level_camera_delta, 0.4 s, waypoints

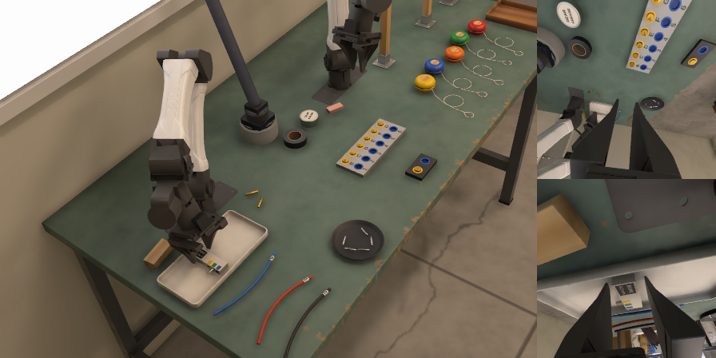R -253 1062 890, 32 91 -25, 63 -1 78, 47. L 135 855 1256, -24 90 -36, 83 0 -56, 22. Camera 1081, -6 69 72, 100 9 0

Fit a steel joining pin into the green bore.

R498468505501500500503 L500500500
